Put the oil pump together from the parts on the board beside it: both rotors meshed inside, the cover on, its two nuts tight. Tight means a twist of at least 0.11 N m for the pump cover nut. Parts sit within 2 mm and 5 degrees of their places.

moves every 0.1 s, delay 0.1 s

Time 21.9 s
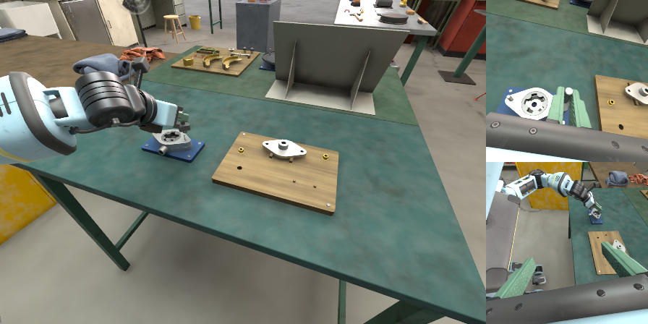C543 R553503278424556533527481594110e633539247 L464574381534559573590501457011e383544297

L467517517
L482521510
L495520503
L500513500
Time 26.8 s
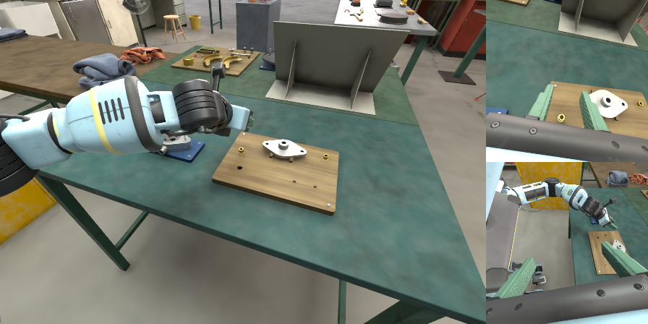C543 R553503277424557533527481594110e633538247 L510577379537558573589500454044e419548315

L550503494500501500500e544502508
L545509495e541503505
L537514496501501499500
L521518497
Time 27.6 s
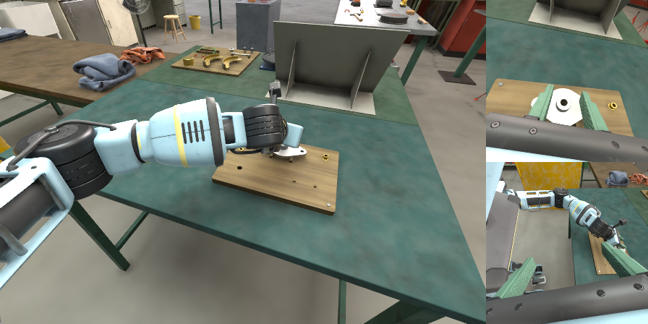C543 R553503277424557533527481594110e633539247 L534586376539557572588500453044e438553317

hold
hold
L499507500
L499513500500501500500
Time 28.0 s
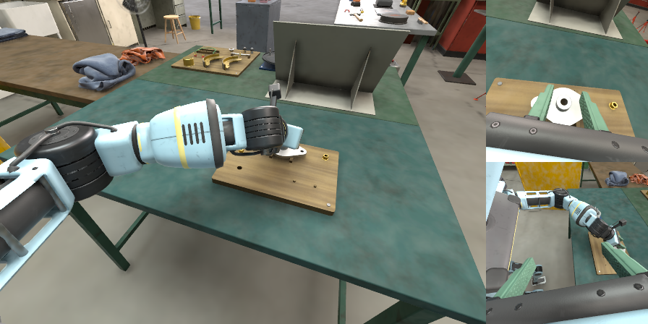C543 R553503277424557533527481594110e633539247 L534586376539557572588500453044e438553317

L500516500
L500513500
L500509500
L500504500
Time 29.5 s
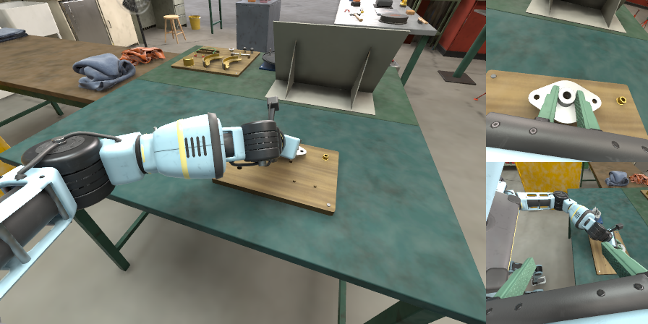C543 R553503277424557533527481594110e633539247 L534593376539557572588500452027e438557316

L495471500e495482503
L487461500e487476503
L474462500
L459475501
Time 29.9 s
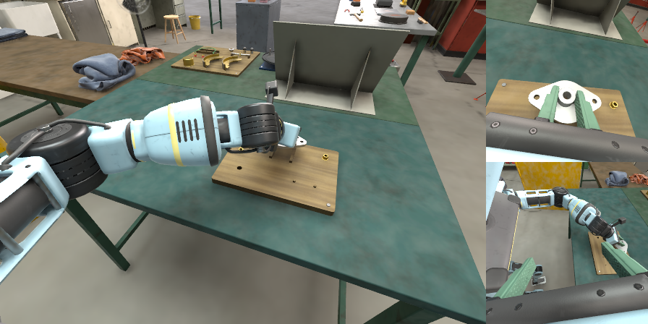C543 R553503278424556533527481594110e633539247 L530580376539557572588500452027e432549317

L448489503
L445496503e450496489
L445498503e451496486
L445498502e454498483
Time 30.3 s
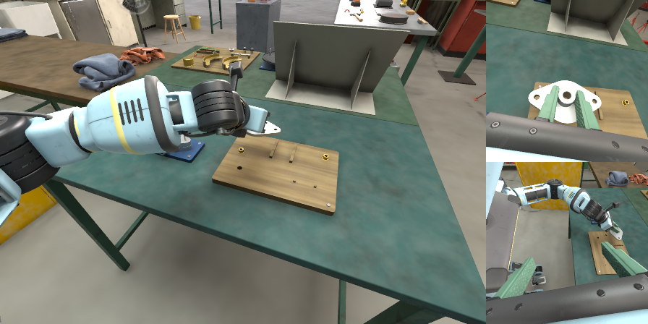C543 R553503278424556533527481594110e633539247 L511575377539557572588500452027e416547314

L445499502e456499480
L445499503e456496477
L445500503e459496475
L445499503e461495473
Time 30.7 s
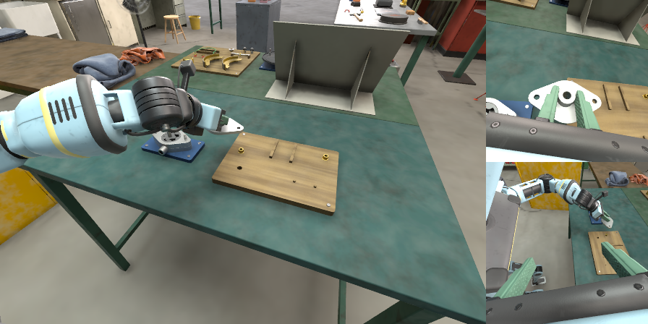C543 R553503277424556533527481594110e633539247 L487574379539557572588500452027e396546306

L446498502
L446499502
L450500502
L459501502
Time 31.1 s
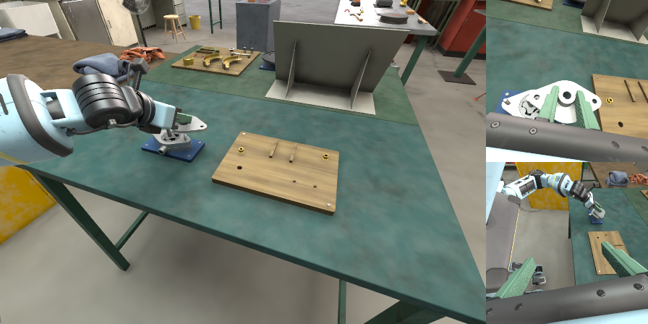C543 R553503277424556533527481594110e633538247 L461574380539558572588501452027e377544291

L472504502
L483508502
L491508501
L496505500
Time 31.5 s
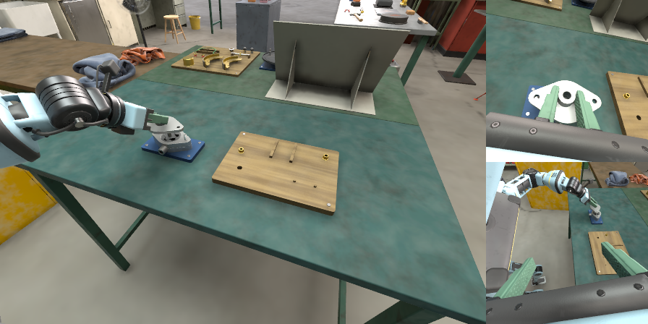C543 R553503277424556533527481594110e633538247 L450576381539558572588501452027e373545287

hold
hold
hold
L503500505
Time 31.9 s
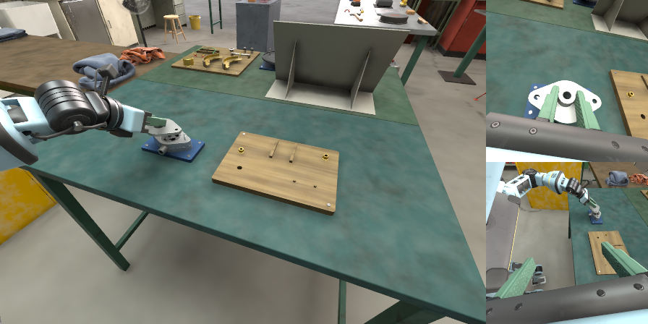C543 R553503277424557533527481594110e633538247 L449577381539558572588501452027e373545287

L505500510e507497509
L506500513
L506500512
L504501508
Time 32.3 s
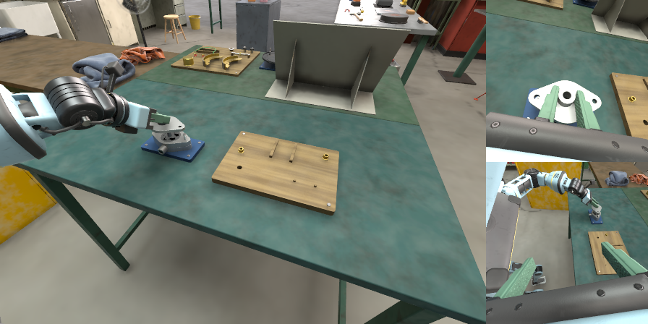C543 R553503277424557533527481594110e632538247 L451577386539558572588501452027e376544290

L502502504
L500502501
L500502500
L500502500
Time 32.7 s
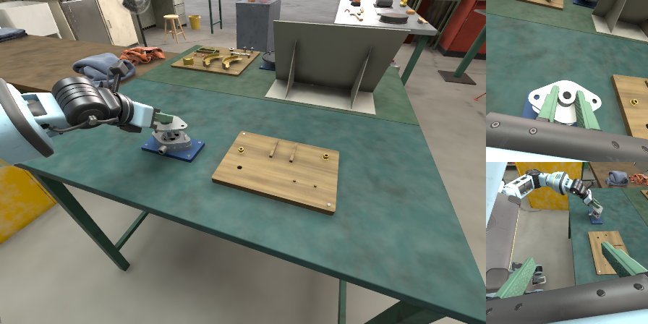C543 R553503277424557533527481594110e633538247 L452578387539558572588501452027e377545291

L500502500
L500503500
L500503500
hold
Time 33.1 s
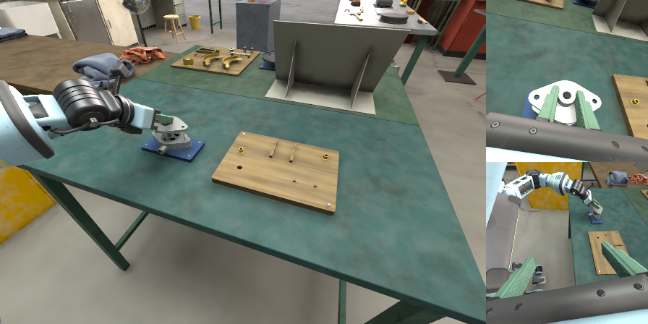C543 R553503277424557533527481594110e633538247 L452579387539558572588501452027e377545291

hold
hold
L500502499
L499504500500500499500
L499505500
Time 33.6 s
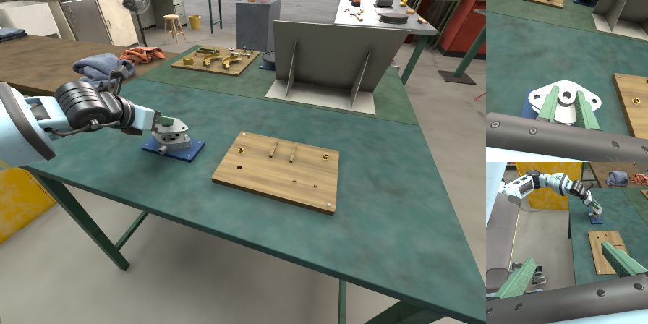C543 R553503277424557533527481594110e633538247 L452580387539558572588501452027e377545291

L500505500
L500504500
L500504500
L499504500
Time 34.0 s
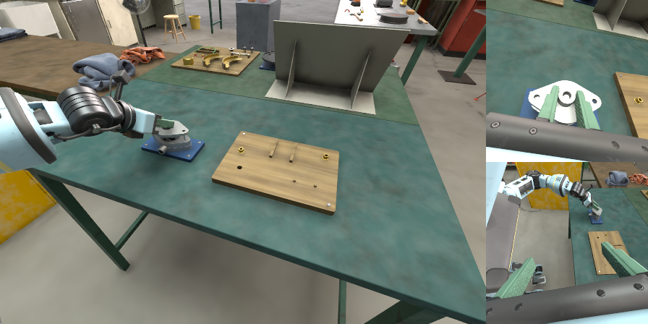C543 R553503277424557533527481594110e633538247 L452583387539557572588500452027e377546291

L499504500
L500505500
L500507500
L500507500
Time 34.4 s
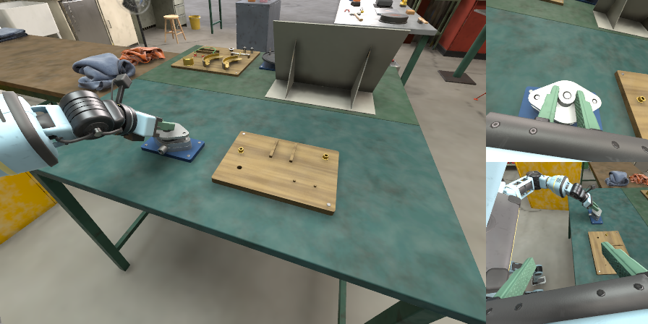C543 R553503277424557533527481594110e633538247 L452585387539558572588500452027e377547291

L499506500
L499505500
L499504500
hold
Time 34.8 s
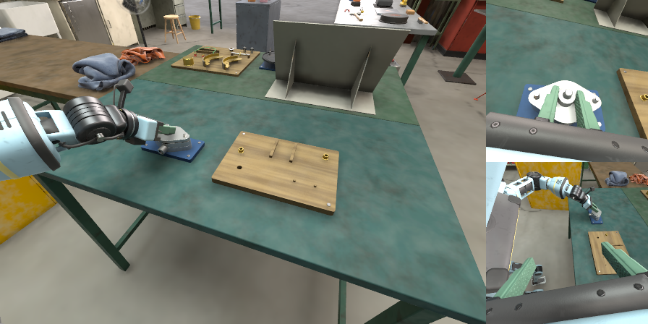C543 R553503277424557533527481594110e632538247 L452587387540557572588500452027e377548291

L499501500
hold
hold
L499501500500500500513
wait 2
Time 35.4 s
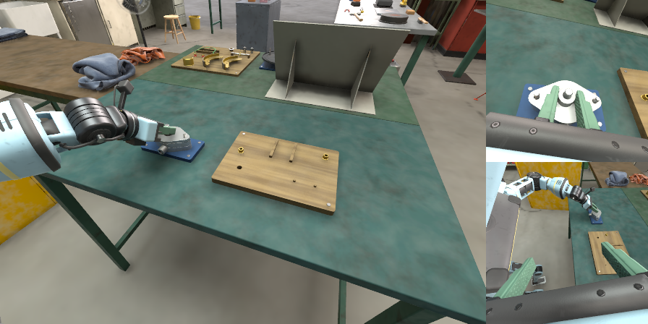C543 R553503277424556533527481594110e632538247 L452588387539557572588500452030e377548291

L501500500
hold
hold
hold
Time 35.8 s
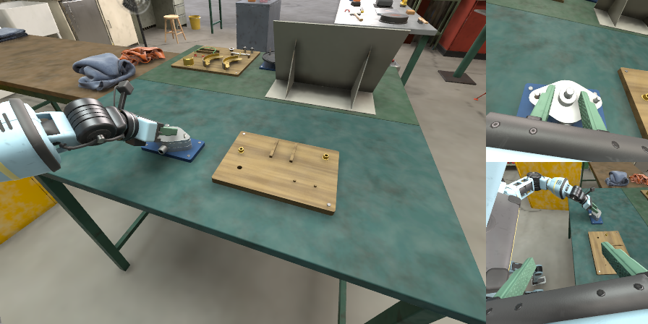C543 R553503277424557533527481594110e632538247 L452588387539557572588500452040e377548291

L500491500
L502481499500500500492
L513473497500501500500
L527474494e510490511
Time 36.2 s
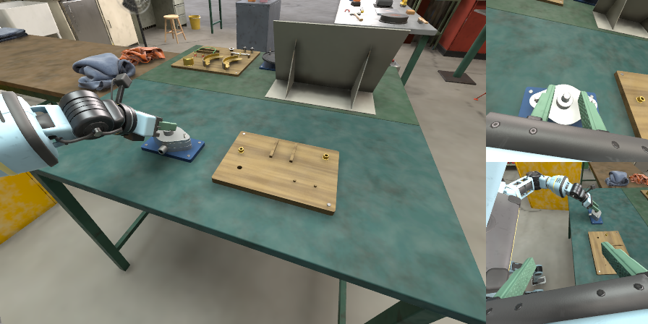C543 R553503277424557533527481594110e633538247 L452583387539557572588500452033e377547291

L541481492500502500500
L547492491500503501500
L550499489499503501500
L551500490500503500500
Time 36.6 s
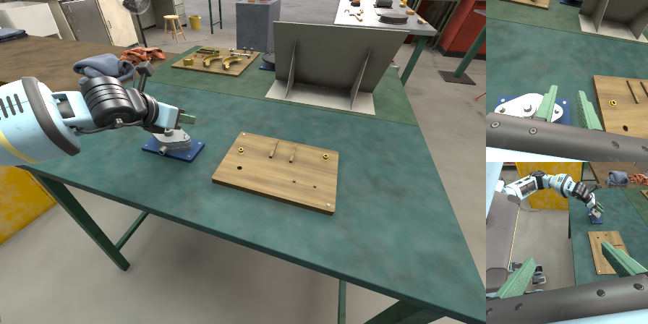C543 R553503278424557533527481594110e633539247 L473577382542558570586500448032e386546300

L550500490500503500500e529502521
L550501490500503500500e530500520
L548504490500502500500e531503518
L544511491500502500500e530508515
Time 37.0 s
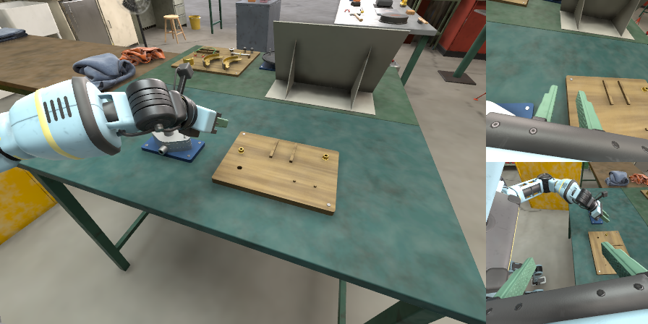C543 R553503277424557533527481594110e633538247 L492577378545558568584500445032e396547306

L532522494500502500500e523512510
L518530497
L507528499
L502521500
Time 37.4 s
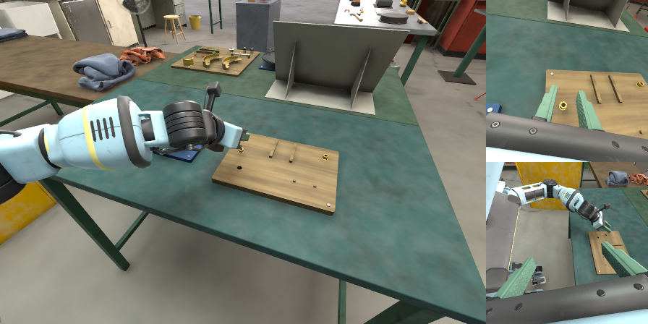C543 R553503277424557533527481594110e633539247 L504587376546558567582500443032e406552311

L500512500
L500505499
L500501500
hold
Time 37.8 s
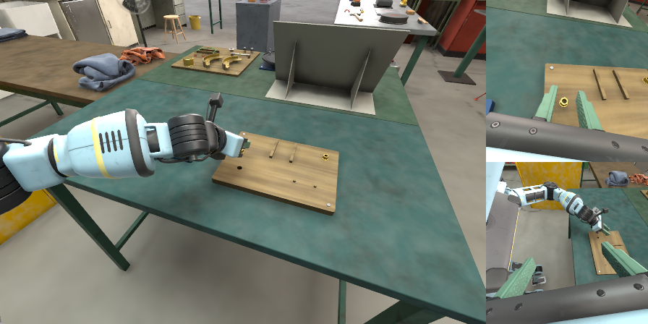C543 R553503277424557533527481594110e633538247 L504591375546558567582500443032e407555310

L500500500
hold
L500501500
L500505500500501500500
L501510500
L500511500500501500500
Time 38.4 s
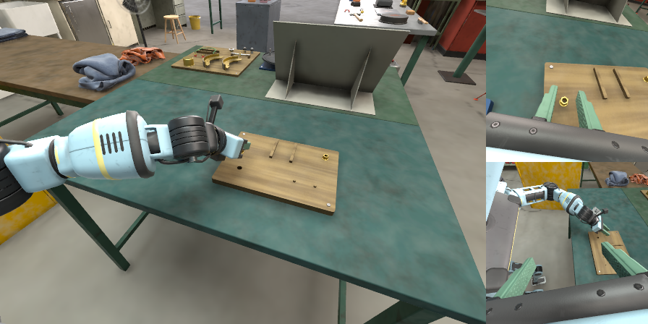C543 R553503277424557533527481594110e633539247 L504593376547558567582500443032e407557310

L500510500
L500507501
L500504500
L500501500
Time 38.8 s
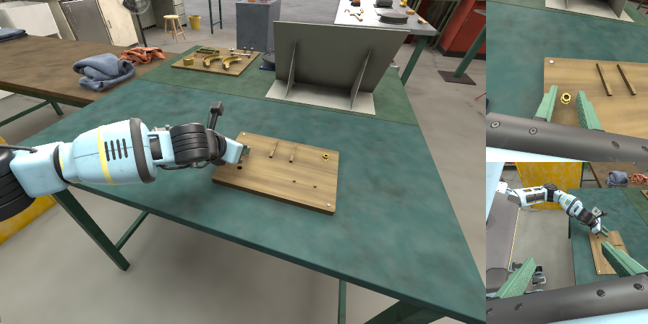C543 R553503277424557533527481594110e633539247 L504596376547558567582500442032e407558310

hold
hold
L500499500500500500468
hold
L500500500
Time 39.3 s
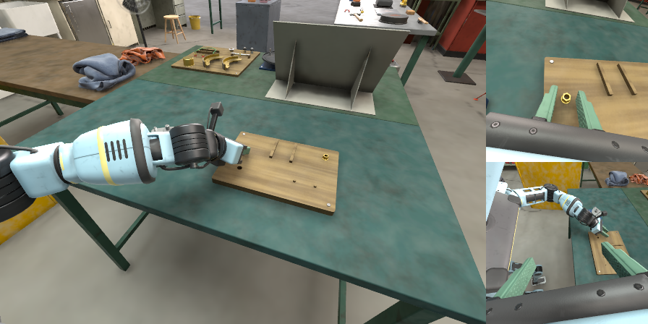C543 R553503277424557533527481594110e633538247 L504597376547558567582500442026e407558310

hold
hold
hold
L500495500
L500486499e499490502
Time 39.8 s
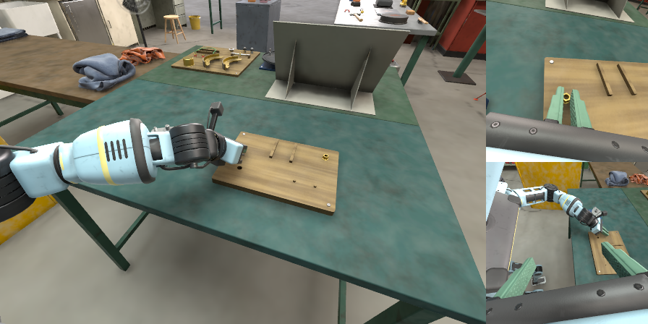C543 R553503277424557533527481594110e633538247 L504596376547558567582500442012e407558310

L498473500e497483502
L493461500500499500500e494478501
L481460502500496500500
L465472505500492501500
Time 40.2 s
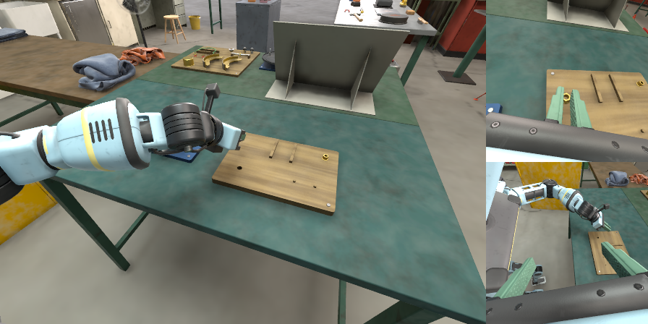C543 R553503278424556533527481594110e633539247 L502583376546557568582500443012e405552310

L453484508500490500500
L447493509500489500500e471494484
L448499508500488500500e474496484
L452502507500489500500e477498484
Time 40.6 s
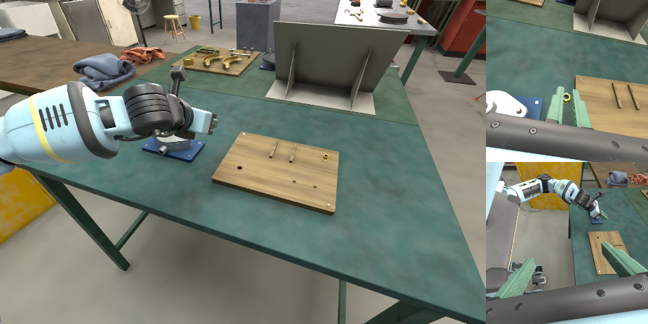C543 R553503277424556533527481594110e633539247 L479577380534558575591501459012e392547303

L460504506500491501500
L469506505500493501500
L480510503500495500500
L491514502
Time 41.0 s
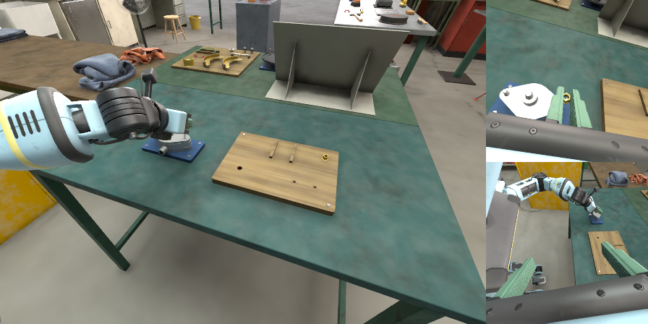C543 R553504278424556533527481594110e633539247 L466579382525558578595501468012e386548299

L497513501
L500508500
L500502500
hold
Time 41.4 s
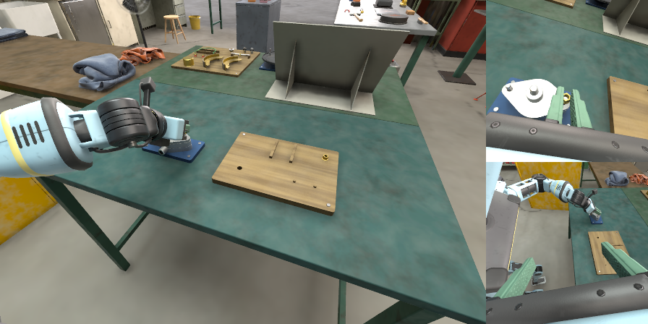C543 R553504278424557533527481594110e633539247 L465584382525558578595501469012e385550298

hold
L500502501
L500504501
L500504500
L500503500
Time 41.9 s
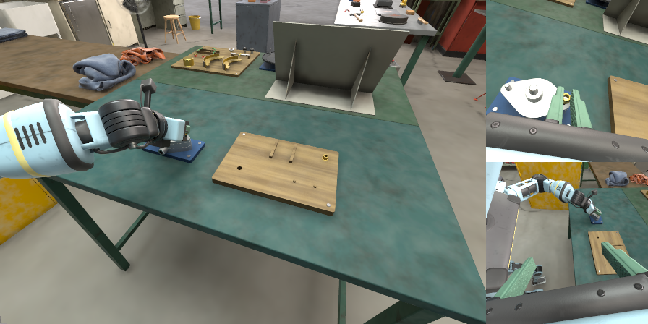C543 R553504278424557533527481594110e633539247 L465585382525558578595501469012e386551298

L500503500
L500503500
L500503500
L500503500
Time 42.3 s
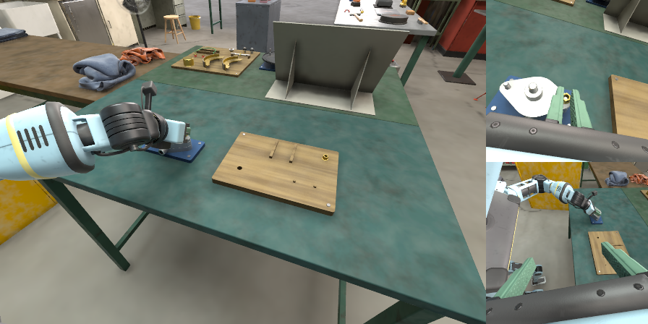C543 R553504278424557533527481594110e633539247 L465586382525558578595501469012e386551298

L500503500
L500503500
hold
L500503500
hold
L500503500499500500500
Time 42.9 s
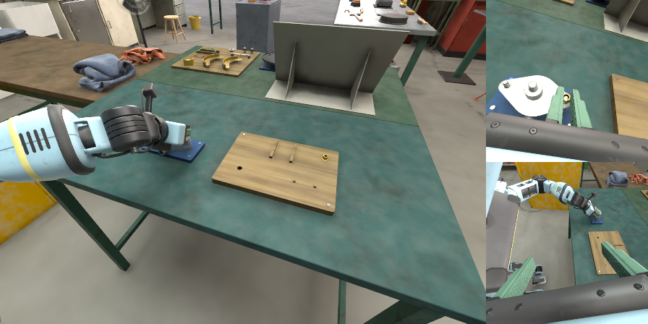C543 R553504278424557533527481594110e633539247 L465587383525557578595501469012e386552298

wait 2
L500503500499500500514
hold
L500502501
hold
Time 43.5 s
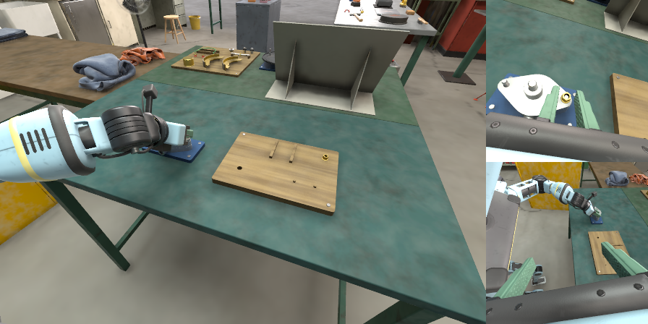C543 R553504278424557533527481594110e633539247 L465588382525558578595501469026e386552298

hold
L500500500497500501500
L500500500493500502500
L500500500488500504500e509489509
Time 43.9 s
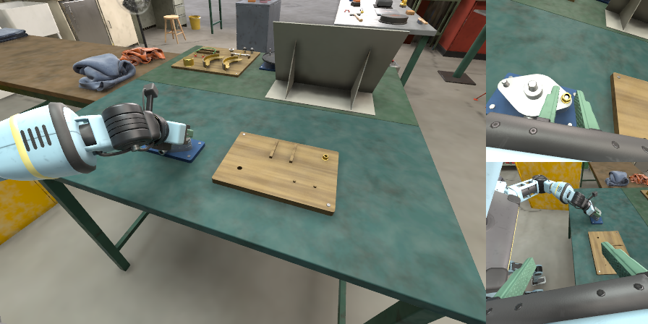C543 R553504278424557533527481594110e633539247 L464588383524561576595501469026e386551299

L500501499484500505500
L501501499483500505500
L500501499482500505500
L500500499482500505500e520487514
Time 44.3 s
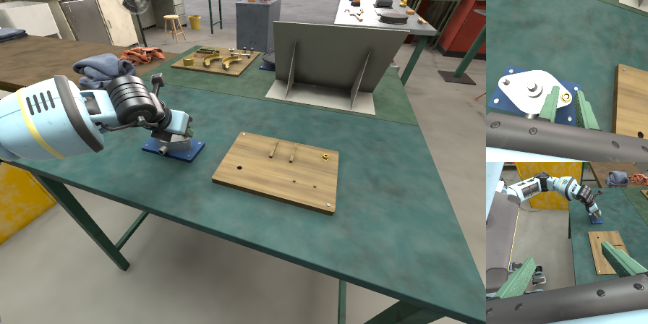C543 R553503278424557533527481594110e633539247 L464588382519578560595501469026e391547303

L500500499482500505500
L500501499482501506500
L500501498482501506500
L500500499483500505500
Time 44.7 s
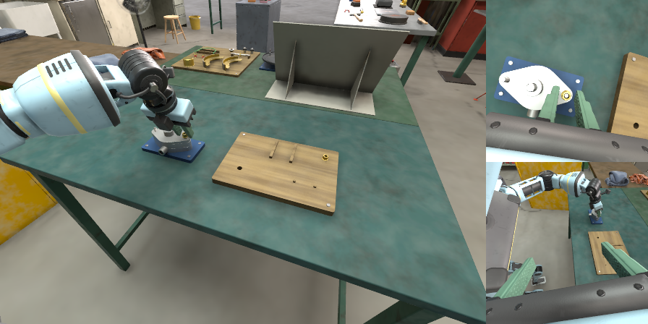C543 R553504278424557533527481594110e633539247 L464589382511594534595500469026e403542310

L500500499483500505500
L500500499483500506500
L500500499483500506500
L500500499486500504500
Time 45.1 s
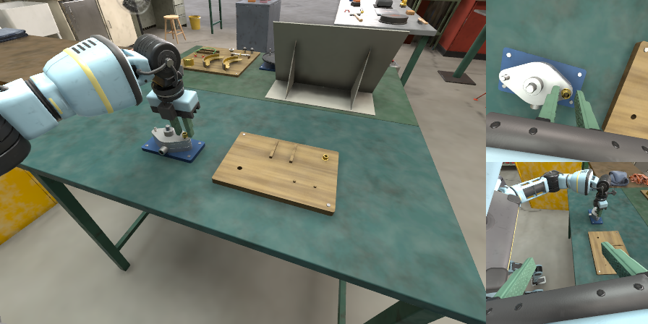C543 R553504278424557533527481594110e633539247 L464589382503600509595500469026e416539315

L500500499491500503500
L500500499496500502500
L500500500
hold
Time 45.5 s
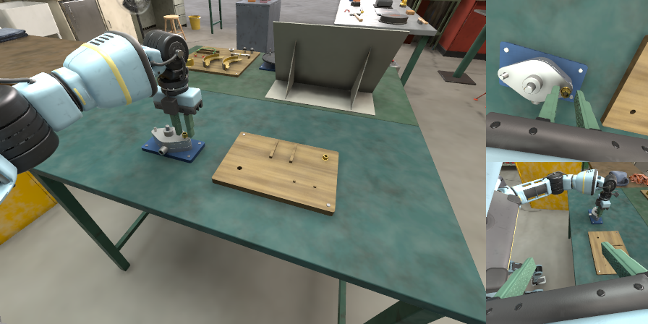C543 R553504278424557533527481594110e633539247 L464589381500600500595500469026e422538316

hold
L500500500500479500500
L500500500500458500500
L500500500499450499500
L499500500499449499500
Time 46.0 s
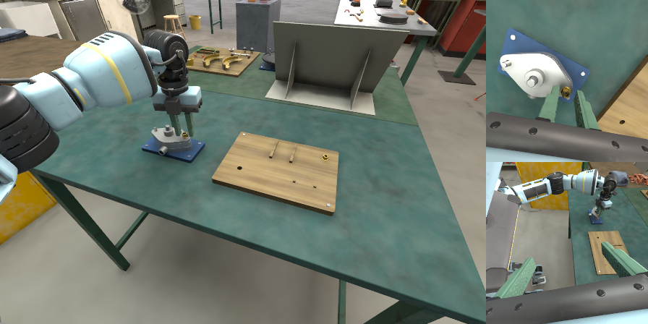C543 R553504278424557533527481594110e633539247 L464589381500600500600500508026e422539316

L499500500499450500500
L500500500500450500500
L500501500500449500500
L499501500499450500500
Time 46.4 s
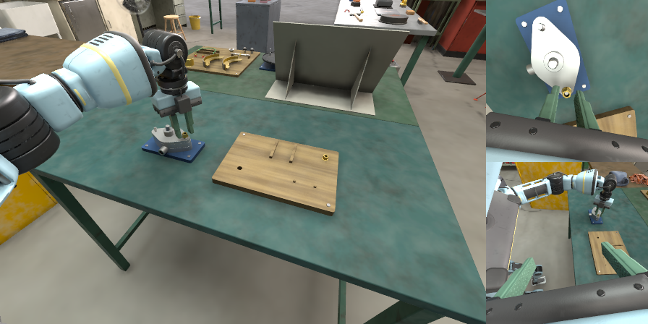C543 R553504278424557533527481594110e633539247 L464589381500600500574500567026e422539316

L499501500499450500500
L500500500499451500500
L500500500499458500500e500498499
L500500500500468500500
